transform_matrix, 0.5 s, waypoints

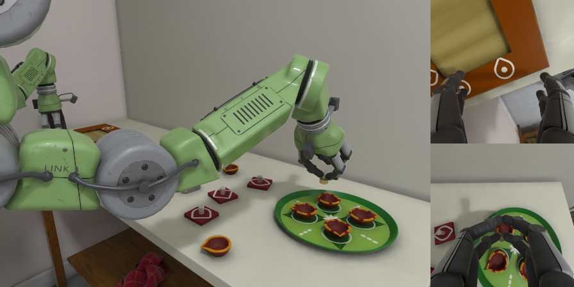R 605 -392 101, 60 -8 -79, -14 -99 0, 0, tips 18 -6 146, 18 7 146, -18 9 147, -18 -12 147. L 482 509 67, 4 1 -100, -58 -81 -3, 126, tips 18 74 147, 18 -74 147, -18 -74 147, -18 74 147. Base. Camera -45 -538 360, 78 54 -31, 56 -83 -1
right matrix: 0.784 -0.138 0.605 0.605 -0.112 -0.990 -0.081 -0.392 0.610 -0.004 -0.792 0.101; gripper: 0.000; thumb: 0.018 -0.006 0.146; index: 0.018 0.007 0.146; middle: -0.018 0.009 0.147; ring: -0.018 -0.012 0.147
left matrix: 0.813 -0.581 0.044 0.482 -0.581 -0.814 0.005 0.509 0.032 -0.029 -0.999 0.067; gripper: 0.126; thumb: 0.018 0.074 0.147; index: 0.018 -0.074 0.147; middle: -0.018 -0.074 0.147; ring: -0.018 0.074 0.147
base: 0.000 0.000 0.000

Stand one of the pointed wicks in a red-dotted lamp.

right matrix: 0.766 -0.258 0.589 0.591 -0.204 -0.966 -0.158 -0.477 0.609 0.000 -0.793 0.076; thumb: 0.018 -0.004 0.145; index: 0.018 0.003 0.145; middle: -0.018 0.003 0.145; ring: -0.018 -0.006 0.145
left matrix: 0.813 -0.581 0.042 0.482 -0.581 -0.814 0.005 0.508 0.031 -0.029 -0.999 0.067
